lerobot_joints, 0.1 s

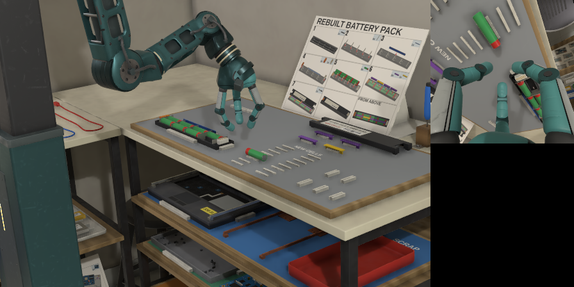R joints -8 1 106 -37 -89 -113, 426 -16 92, 6 1 -100, -46 89 -2, 36, tips 0 -26 153, 23 13 153, -22 13 152. Torso joints 822. Base. Camera -549 -1343 594, 53 79 -32, 81 -58 -6
{"j1.pos": -8.4, "j2.pos": 1.4, "j3.pos": 106.2, "j4.pos": -37.3, "j5.pos": -89.2, "j6.pos": -113.5, "grip.pos": 24, "thumb_x.pos": 0.0, "thumb_y.pos": -26.2, "thumb_z.pos": 152.8, "index_x.pos": 23.0, "index_y.pos": 13.3, "index_z.pos": 152.9, "middle_x.pos": -22.3, "middle_y.pos": 12.9, "middle_z.pos": 152.2, "t1.pos": 821.8, "forward.pos": 0.0, "left.pos": 0.0, "turn_left.pos": 0.0}

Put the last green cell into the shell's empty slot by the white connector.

{"j1.pos": 0.0, "j2.pos": 3.2, "j3.pos": 102.1, "j4.pos": -34.7, "j5.pos": -85.4, "j6.pos": -121.8, "grip.pos": 24, "thumb_x.pos": 0.0, "thumb_y.pos": -27.0, "thumb_z.pos": 152.9, "index_x.pos": 22.9, "index_y.pos": 13.5, "index_z.pos": 152.9, "middle_x.pos": -22.3, "middle_y.pos": 13.0, "middle_z.pos": 152.1, "t1.pos": 821.8, "forward.pos": 0.0, "left.pos": 0.0, "turn_left.pos": 0.0}
